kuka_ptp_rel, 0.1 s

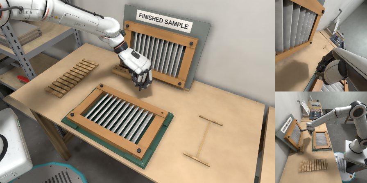R joints -10 35 89 -65 62 75, 726 -15 109, -7 -7 -99, 57 -82 2, 4, tips 21 55 176, 34 80 178, 9 80 178, -14 61 80, -31 60 73. Torso joints 533. Base. Camera 335 -557 736, 40 57 -71, 82 -58 0

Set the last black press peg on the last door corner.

PTP_REL {A1 2.23, A2 -0.12, A3 0.21, A4 0.19, A5 -1.72, A6 -0.95}
GRIP(0.0)
